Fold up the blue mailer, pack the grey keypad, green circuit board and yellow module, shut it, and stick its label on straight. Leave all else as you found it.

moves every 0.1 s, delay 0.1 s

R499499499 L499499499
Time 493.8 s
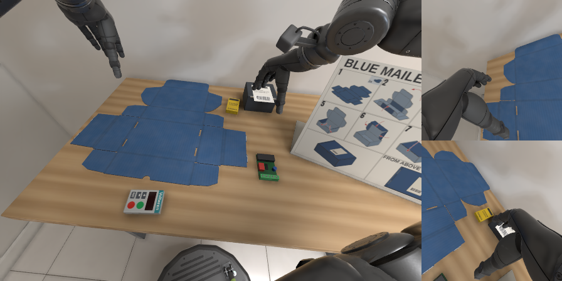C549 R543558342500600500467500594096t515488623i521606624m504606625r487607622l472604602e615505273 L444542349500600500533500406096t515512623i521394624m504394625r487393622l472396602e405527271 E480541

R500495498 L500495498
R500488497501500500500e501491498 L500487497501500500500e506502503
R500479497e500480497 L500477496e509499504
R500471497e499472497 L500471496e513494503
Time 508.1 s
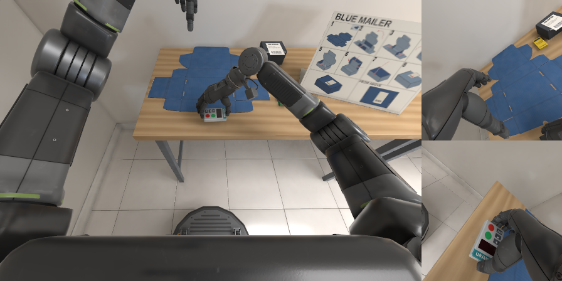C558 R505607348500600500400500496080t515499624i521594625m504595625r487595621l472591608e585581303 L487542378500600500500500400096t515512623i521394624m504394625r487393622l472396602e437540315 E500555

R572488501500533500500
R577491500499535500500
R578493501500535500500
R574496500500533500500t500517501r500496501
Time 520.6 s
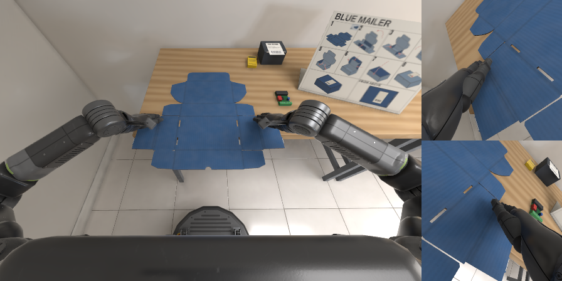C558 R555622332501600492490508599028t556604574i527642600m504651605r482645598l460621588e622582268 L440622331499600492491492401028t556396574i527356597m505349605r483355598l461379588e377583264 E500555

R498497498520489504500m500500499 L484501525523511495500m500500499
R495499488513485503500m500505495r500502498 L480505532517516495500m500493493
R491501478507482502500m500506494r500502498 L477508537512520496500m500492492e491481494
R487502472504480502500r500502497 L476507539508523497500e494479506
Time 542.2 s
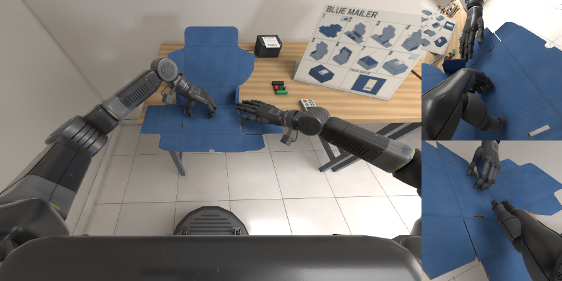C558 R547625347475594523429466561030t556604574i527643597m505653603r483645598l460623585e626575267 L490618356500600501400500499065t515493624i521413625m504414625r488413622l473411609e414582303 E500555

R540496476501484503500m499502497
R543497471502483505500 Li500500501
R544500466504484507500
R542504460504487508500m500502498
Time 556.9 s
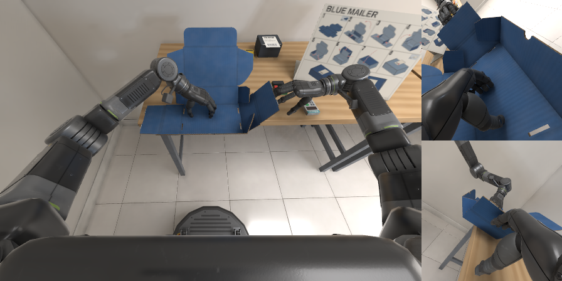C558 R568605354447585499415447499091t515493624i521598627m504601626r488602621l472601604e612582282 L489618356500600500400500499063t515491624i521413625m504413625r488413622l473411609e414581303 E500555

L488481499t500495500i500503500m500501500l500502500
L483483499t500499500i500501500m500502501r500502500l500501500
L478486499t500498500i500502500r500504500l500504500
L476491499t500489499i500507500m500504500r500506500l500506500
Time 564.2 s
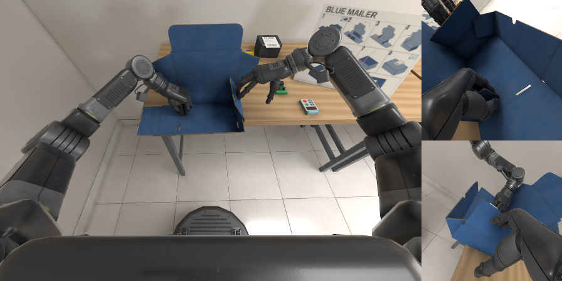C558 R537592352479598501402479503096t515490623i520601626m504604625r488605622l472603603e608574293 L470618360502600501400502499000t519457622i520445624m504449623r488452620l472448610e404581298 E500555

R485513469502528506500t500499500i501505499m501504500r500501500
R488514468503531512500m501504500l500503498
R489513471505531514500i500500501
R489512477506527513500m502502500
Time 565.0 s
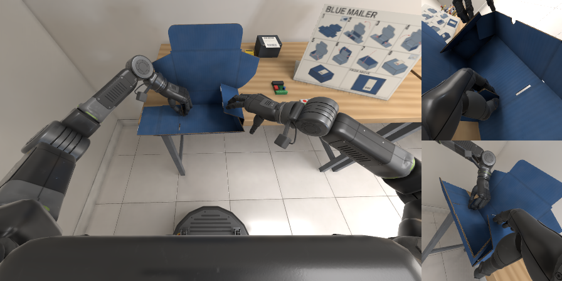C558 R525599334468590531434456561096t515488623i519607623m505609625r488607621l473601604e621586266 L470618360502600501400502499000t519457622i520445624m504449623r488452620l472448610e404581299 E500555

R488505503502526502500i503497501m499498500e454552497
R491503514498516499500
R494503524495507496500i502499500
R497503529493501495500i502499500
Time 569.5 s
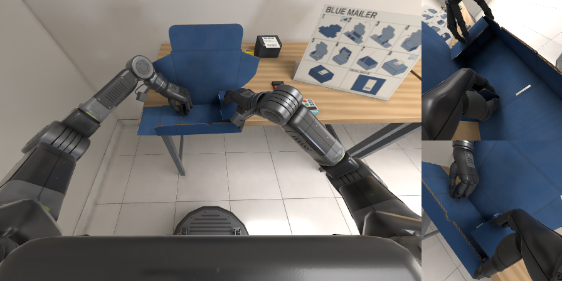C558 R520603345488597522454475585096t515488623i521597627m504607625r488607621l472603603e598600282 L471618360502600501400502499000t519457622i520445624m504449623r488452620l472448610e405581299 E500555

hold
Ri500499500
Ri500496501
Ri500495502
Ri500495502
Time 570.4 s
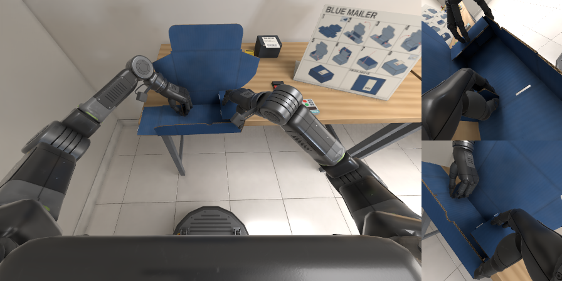C558 R520603345488597522454475585096t515488623i521597626m504607625r488607621l472603603e598600282 L471618360502600501400502499000t519457622i520445624m504449623r488452620l472448610e405581299 E500555

Ri500497501
Ri500495502
hold
Ri500498500
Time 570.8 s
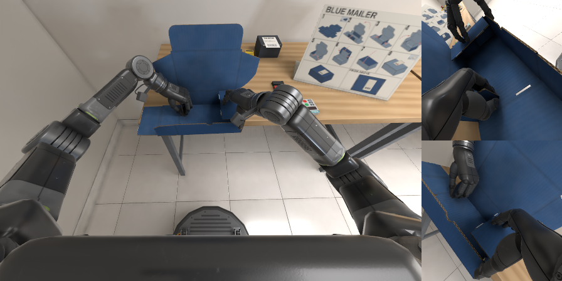C558 R520603345488597522454475585096t515488623i521598626m504607625r488607621l472603603e598600282 L471618360502600501400502499000t519457622i520445624m504449623r488452620l472448610e405581299 E500555

R502502502500497499500
R507502500500487499500i500500499
R513502500499477499500i500499500
R516501502499470500500i500496501
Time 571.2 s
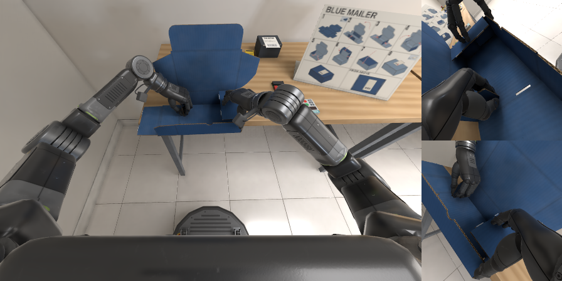C558 R521603345488597521449475582096t515488623i521599626m504607625r488607621l472603603e600599282 L471618360502600501400502499000t519457622i520445624m504449623r488452620l472448610e405581299 E500555

R516501506499468500500i499494502
R514500510499467499500
R511500513499468499500t500502501i500493502m500497500r500498500l499500500
R508500515499470499500i501492501
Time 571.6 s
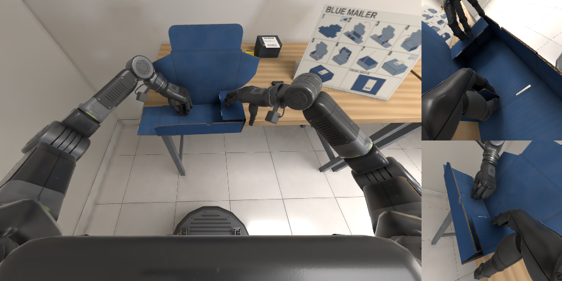C558 R526603346481597514420477555096t515488623i520599626m504607625r488607621l472603603e609591280 L470618360502600501400502499000t519457622i520445624m504449623r488452620l472448610e405581299 E500555

R504501516499472499500t500504501i501498501m500496500r500496500l500498501
R501501516499474498500i500503499
R499501515499477498500t500505501i500500499m500496500r500497500l500498501
R498500512500482499500t500505501i500501499m500499500r500497500
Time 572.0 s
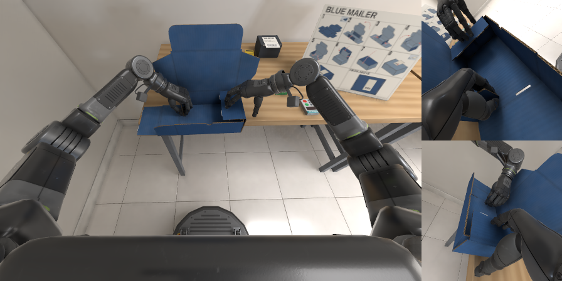C558 R529603351478598505405478520094t515492624i521599626m504603625r488602621l472599605e604587288 L470618360502600501400502499000t519457622i520445624m504449623r488452620l472448610e405581299 E500555

R497501509500487499500t500514503i500497501m500497501r500495500l500499501
R497501506500493499500t501528502i499490502m500493501
R496501505500497499500t501527501i499489502r500497500
R497501504500499499500t501531497i499483501m500492500
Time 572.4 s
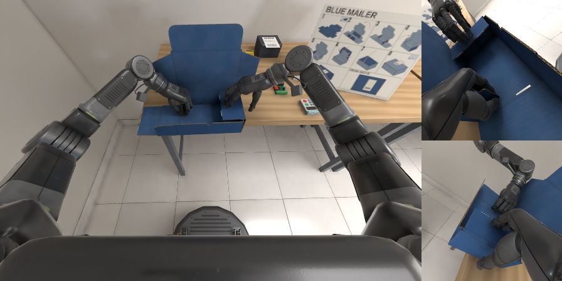C558 R528602354478598501402478501074t515507627i521595627m504598626r488598621l473597606e598585295 L471618360502600501400502499000t519457622i520445624m504449623r488452620l472448610e405581299 E500555

R497502503500499500500t501516497i499487500m500494500r500497500l500498501
R497502503t499483497i500497496m500492499r500489500l500490503
R496501502500499500500t498477497i501499495m500493499r500488500l500489503
R496501502t498475497i501503496m500499500r500496500l500496501
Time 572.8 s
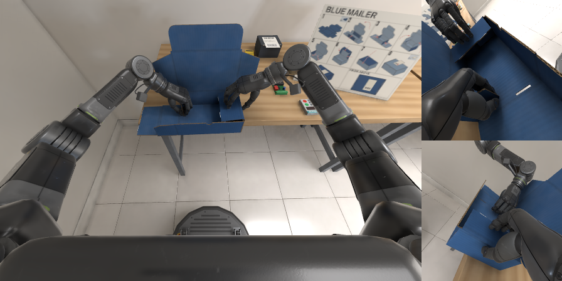C558 R527603354478598500402478499047t516525625i521584627m504589626r488592621l472593608e597585295 L470618360502600501400502499000t519457622i520445624m504449623r488452620l472448610e405581299 E500555

R496501502499499500500t499494500i500501499m499498500r500498500l500499500
R496501502t500502501i500500501
R496500502500499500500i500496502m500496500r500496500l500496500
R497501502500499500500t501504500
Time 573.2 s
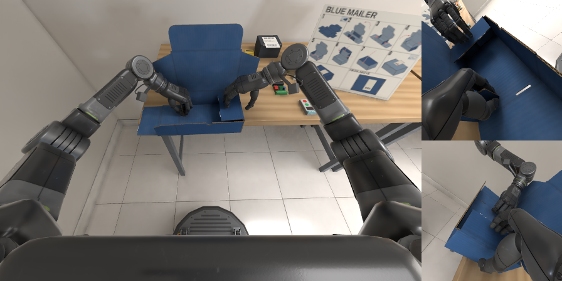C558 R525603354478597500403478498064t514506624i521585624m504585625r488586621l473587609e596585296 L470618360502600501400502499000t519457622i520445624m504449623r488452620l472448610e405581299 E500555

R497502503500499499500t500504500i500495500m500496500r500495500l500496500
R497507505500499495500t500505500i500497500
R496512507500498490500t500505500i500496500m500496500r500496500l500497500
R497517508500499488500t500501500i500499500m500500501
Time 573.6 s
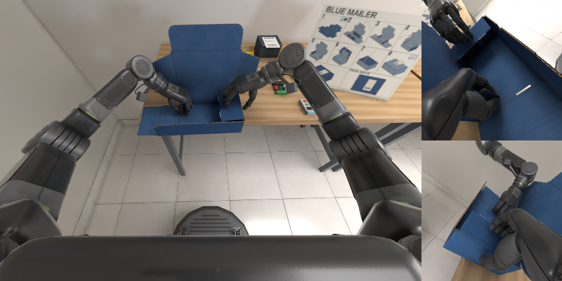C558 R524603355480598500402480496054t515511624i521580625m504581625r488580621l473583609e594585297 L470618360502600501400502499000t519457622i520445624m504449623r488452620l472448610e405581299 E500555

R498519509500499488500t500510499i499494499m500498500
R501520508500500490500t500508500i500495500m500498500r500495500l500495500
R502519508501500492500m500497500r500495500l500494500
R503517508501500494500t500497500i500502500r500501500l500501500
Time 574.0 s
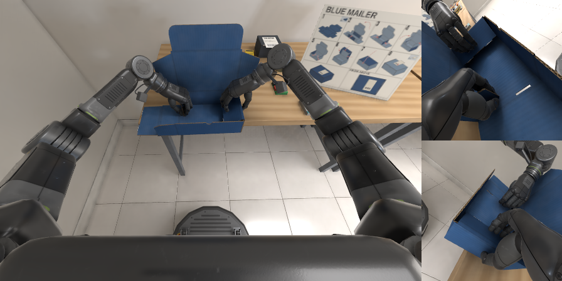C558 R524610357494600500400494494044t515519624i521576625m504579625r488577622l472579609e591583301 L471618360502600501400502499000t519457622i520445624m504449623r488452620l472448610e405581299 E500555

R503514508t500497500i500501500m500497500r500501500l500501500
R504511507t500504500i499497500m500499500r500497500l500497500
R504508506t500509499i500494500
R503506505i500495500
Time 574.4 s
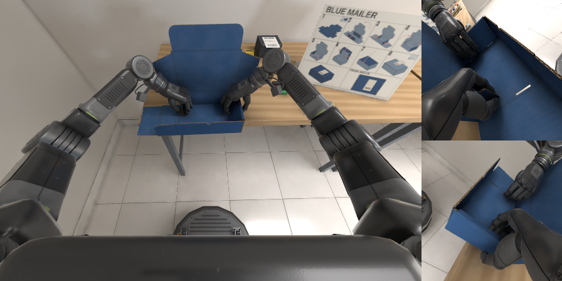C558 R526615360499600500400499494044t515518624i521577625m504577625r488575622l472577609e589583301 L471618360502600501400502499000t519457622i520445624m504449623r488452620l472448610e405581299 E500555

R502504504t500505500i500495500m500498500r500499500l500498500
R502502503t500503500r500499500l500498500
R503501502t500504499i499495499m500497499l500497500
Rt500506499i499494499m500496500l500497500
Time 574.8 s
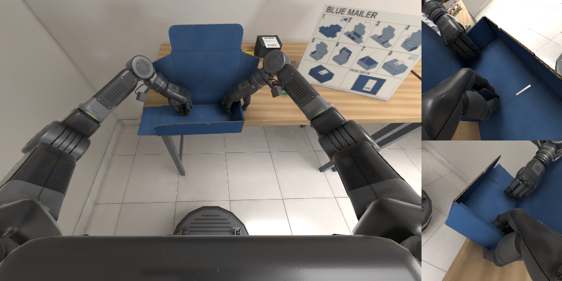C558 R527617361499600501400499494032t515527624i521573625m504575625r488572622l472573609e589583301 L471618360502600501400502499000t519457622i520445624m504449623r488452620l472448610e405581299 E500555

R502501501t500506499i500493499r500499500
Rt501505499i500492499m500497500
R502501501t501507498i500491498m500496499r500498500l500498500
Rt501508498i499490498
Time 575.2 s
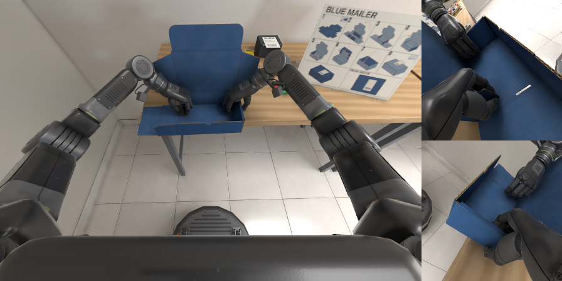C558 R527617361499600501400499494027t515531623i521572625m504573625r488572622l472570609e589583301 L471618360502600501400502499000t519457622i520445624m504449623r488452620l472448610e405581299 E500555

R502501501t501509498i499489498m500496499r500498499
R502500501t501509498m500496499r500497499
R503499502t501511497i500488498m500495499l500499500
R503498502t501512496i500487497m500494499r500498500l500498500
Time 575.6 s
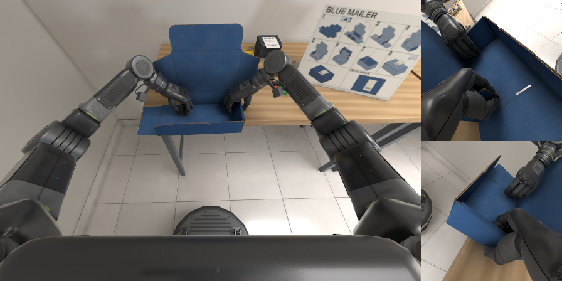C558 R527617360499600501400499494024t515532623i521571625m504572625r488571621l472568609e590583301 L471618360502600501400502499000t519457622i520445624m504449623r488452620l472448610e405581299 E500555

R502497502t501513496i500486497m500493499
R502497502500501499500t501513495i499485496m500493498
R501497502t501514495i499485496m500493498r500497499
Rt502516494i499484496m500492497
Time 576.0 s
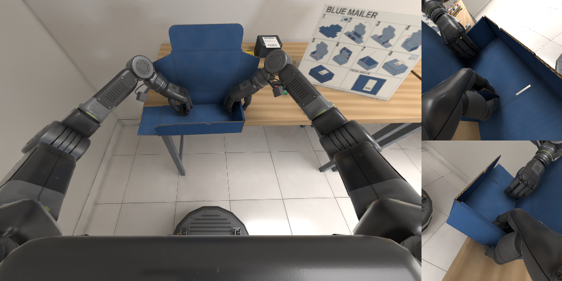C558 R528616360500600500400500494023t515533623i521571626m504571625r488571622l472567609e590583301 L471618360502600501400502499000t519457622i520445624m504449623r488452620l472448610e405581298 E500555

R501498502500500500500t502517494m500493498
Rt502518493i500485496m500493498r500498500l501499500
Rt502518493i500485496
Rt502519493i500485496m500493499r500498500l500498500
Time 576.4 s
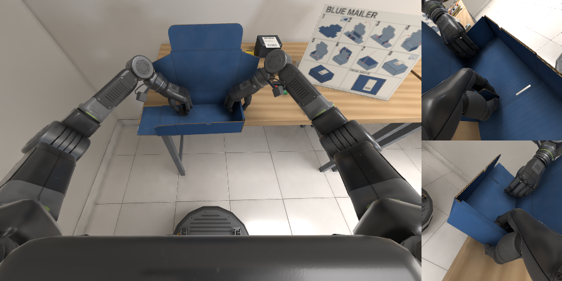C558 R528616361500600500400500495017t515535622i521567625m504568624r488568621l472566609e589583301 L471618360502600501400502499000t519457622i520445624m504449623r488452620l472448610e405581298 E500555

Rt502520492i499485495m500494498r500498500
Rt503522491i499484495m500493498r500498500l500498500
Rt503523490i499484495r500498500l500498500
R498498502t503523490i499484495m501494498r500497500
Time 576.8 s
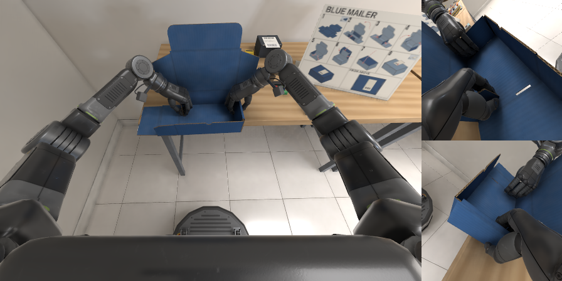C558 R528616361500600500400500495012t515538622i521564625m504565624r488566621l472564609e589583301 L470618360502600501400502499000t519457622i520445624m504449623r488452620l472448610e405581298 E500555

Rt503524489i499485495m501494498l500498500
Rt503524488i499486495r500497499l500498500
Rt503525487i500486495m500496499r500497499l500498500
Rt503527487i500485495m500495499l500498500
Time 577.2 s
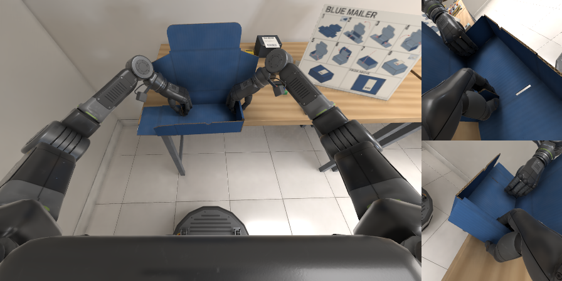C558 R529616361500600500400500495004t516540622i520559624m505560623r488562620l472561609e589583301 L470618360502600501400502499000t519457622i520445624m504449623r488452620l472448610e404581298 E500555

Rt503528486i500484494
Rt504530484i499483493m500494498r500499500l500498500
Rt504531483i499482492m500493497r500498500l500498500
Rt503526487i498485494m500495498r500499500l501498500 Lt501482492i500511496m500504499
Rt502521491i498488496m500497499 L497518499t500498500i500501500m500501500r500501500
Rt501518493i499490497m500498500 L497517499t500501500i500499500m500499500r500499500l500499500
Rt501515494i500491497m500499500 L496516498t499500499i500498500m500498500r500498500l500498500
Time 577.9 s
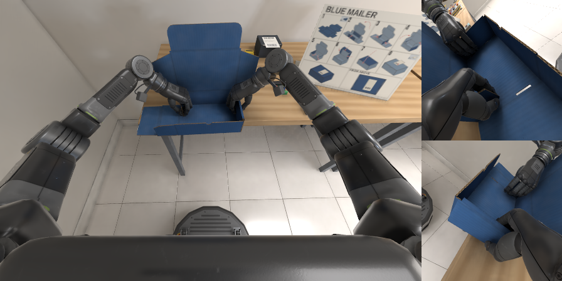C558 R528616361500600500400500495004t516540622i520559625m504560624r488560620l473560609e589583301 L470618360502600501400502499000t519459622i520445624m504449623r488453620l472448610e404581298 E500555

Rt501514495i500492498r500500501 L496511498t499499499i500499500m500499499r500499500l500499500
Rt500513496i499493498l500499500 L496503498t499499500i500498501m500499500r500499500l500499500
Rt500512496i500494498m500499500 L496489497500498502500t499507501i500491502m500492501r500491501l500492500
Rt501513495r500499500 L497468496500496501500t497512502i500486502m500488502r500487501l500487500
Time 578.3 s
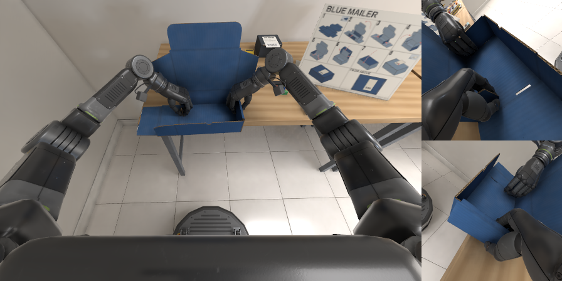C558 R528616361500600500400500495005t515539623i521558625m504560624r488561621l473559610e589582300 L470618359501600500400501499000t519460622i520444624m504447622r488451620l472446610e404580298 E500555

Rt501512496 L499450496500494500500i500491501m500491502r500491501l500490500
Ri499492497m500498499 L501447495500493500500t498509501i501493500m500491501r500490501l500489500
L503456492500490500500i501498500m500495501r500491501l501494500
L508467490500486499500t499506500i500496500m500493500r500489500l501492500
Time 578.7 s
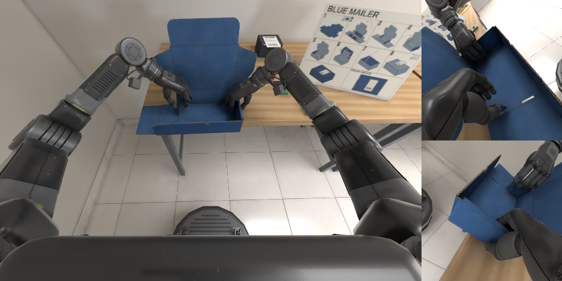C558 R528615360500600500400500495005t516540623i521560625m504560625r488560621l472559610e590582300 L470603357500600500400500491024t516472624i520432625m504435625r488438621l472433610e402575298 E500555

L513476487501481498500t499503500i500498500m500496500r500494500l500497500e489492495
Ri500492498m500498500 L519481483501477497500t499507500i500495500m500493500r500493500l500494500
Rt500511496 L524485480501475497500t499504500i500497500m500496500r500496500l500497499
L528489480501473496500t500507500i500494500m500494500r500493500l500493499
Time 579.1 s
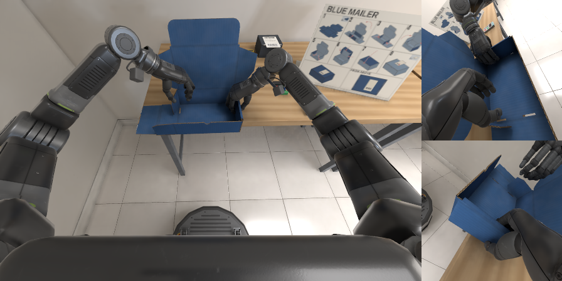C558 R528616360500600500400500495005t516540623i521560625m504560625r488560621l472559610e590583300 L474592353502600501405502468035t515478624i521428625m504428625r488427621l472426610e398571297 E500555

L532493482502473496500t500504500i500497500m500497500r500497500l500496500
L538495482503473495500t500506500i500494500m500494500r500494500l500495500
L543496483504473495500t500503500i500497500m500497500r500497500
L546498483506473494500t500506500i500494500m500494500r500494500l500494500
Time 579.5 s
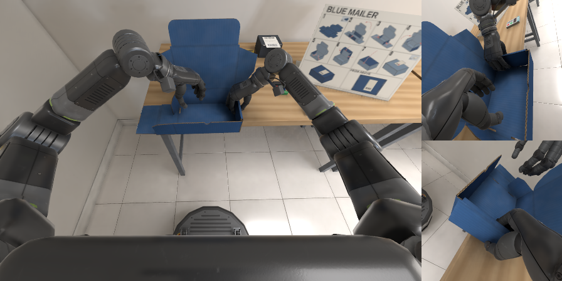C558 R528616360500600500400500495005t516540623i521560626m504560625r488560621l472559610e590583300 L487589346506600506423508437048t515485624i521422625m504422625r488421621l472419609e400572298 E500555

L546499485507474494500t500504500i500497500m500497500r500497500l500497500
L545502486507475495500t500507500i500494500m500494500r500494500l501497500
L543506487508476495500t500503500i500497500m500497500r500497500l500497500
L543514488510476495500t500506500i500494500m501494500r500494500l500494499
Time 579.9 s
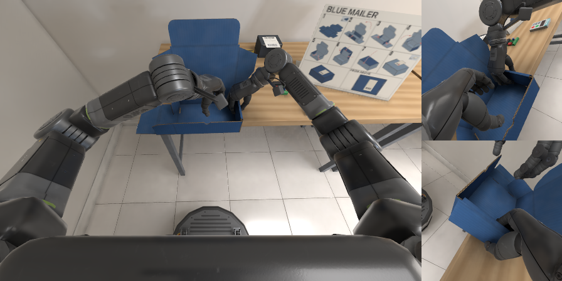C558 R528616360500600500400500495005t516540623i521560626m504560625r488560621l472559610e589583300 L504589341509598517450519415060t515491624i521416625m503416625r488415622l472414609e415577304 E500555

L540520489511478496500t500503500i500497500m501497500r500497500l500499500
L537522491511481497500t500506500i500494500m500494500r500494500l500496499e552516501
L527517493509486498500l500496499e539510499
L513508496
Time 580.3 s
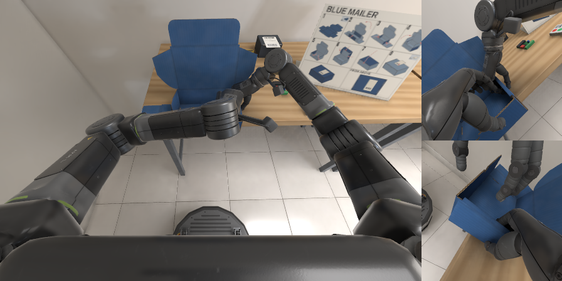C558 R528616360500600500400500495005t516540623i521560626m504560625r488560621l472559610e589583300 L521596337507594532479533408071t515496624i521410626m504410625r488410622l472409609e437584307 E500555

L503502498
hold
hold
L497506500
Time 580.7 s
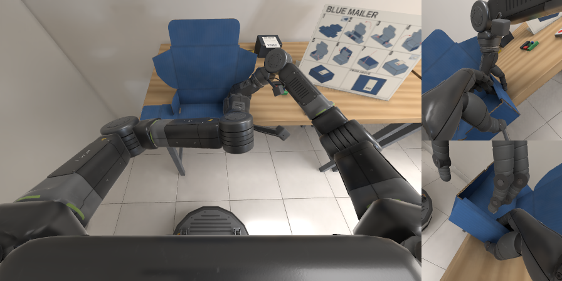C558 R528616360500600500400500495005t516540623i521560626m504560625r488560621l472559610e589583300 L524599336506593537485537408077t515499624i521407626m504407625r488407622l472407608e442585307 E500555

L495513501501501500500
L495517501
L497515500
L499512499
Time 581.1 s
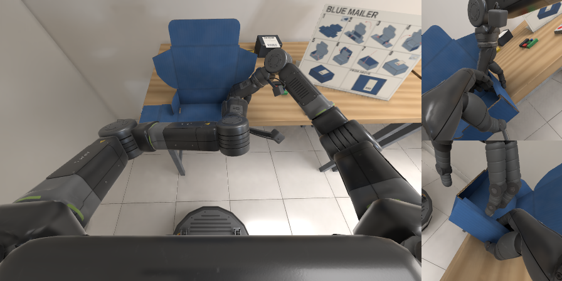C558 R528616360500600500400500495005t516540623i521560626m504560625r488560621l472559610e589583300 L523603337506593537484538409077t515499624i521407626m504407625r488407622l472407608e440587305 E500555

L499512499499500500500
hold
Li500506501
L498508501
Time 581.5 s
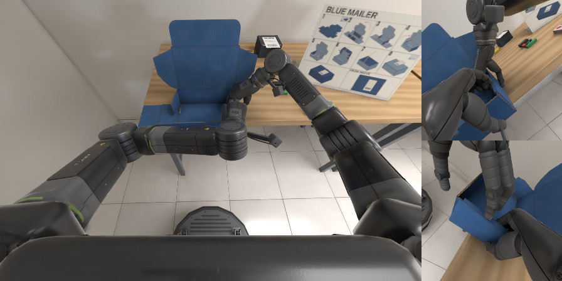C558 R528616361500600500400500495005t515540623i521560626m504560625r488560621l472559610e589583301 L524605337508592539484540410079t515499624i521402624m504407625r488407622l472407608e439589305 E500555

Li501508501
Li501509501
Rt500508497i500492497 L498499500i500510502
R498497499500500499500t500507498i500493498r500500501 L498484498i500511502e505490507
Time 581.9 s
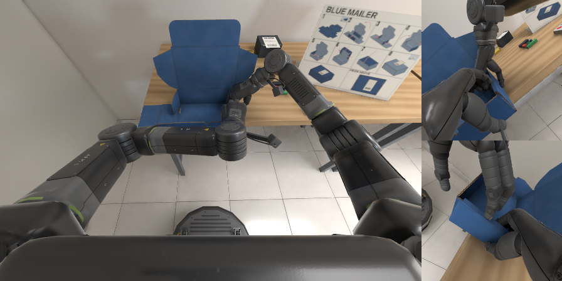C558 R528616361500600500400500495005t515540623i521560626m504560625r488560621l472559610e589583301 L523605337508591540484541410079t515499624i521403624m504407625r488407622l472407608e439589305 E500555

R498497500500501498500t500504499i500497499m500499500r500500501 L497474497i500511502e505486509
R498498500t500501500i499500500m500501500r500500499l500501500 L495472496497501501500i500505501e501486507
R497498499500501498500t500500499i500501500r500501499 L480478496495502501500t500499500i500498500m500501500r500501500e485490503
Rt500499500i500502500m500502500r500502500l500502500 L458484497492505501500i500495499e460492498
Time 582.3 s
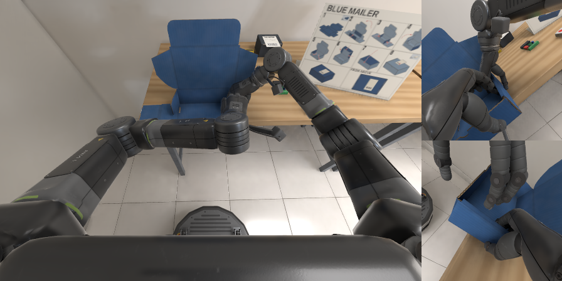C558 R527616361502600500400502496007t515538624i521560626m504561626r488560622l472559610e589582300 L522597336507593537483537409074t515499624i521414626m504407625r488407622l473407608e440585306 E500555

R497500499500500498500t500501500i500500499m500501500r500501500l500501500 L437487498489508502500t500498500i500496499m500502500r500502500l499500500e436492492
R498499499501500498500t500500499i500501500m500501500r500501500l500501500 L423488499486510503500m500501500l499500500e422489483
R498499498501500497500t500494500i500505500m500505500r500505500l500506500 L418490497485512505500m500501500l500501500e418485473
Rt500486500i500510500m500509500r500509500l500508500 L421492493486514506500i500501500r500501500l500499500e420482464
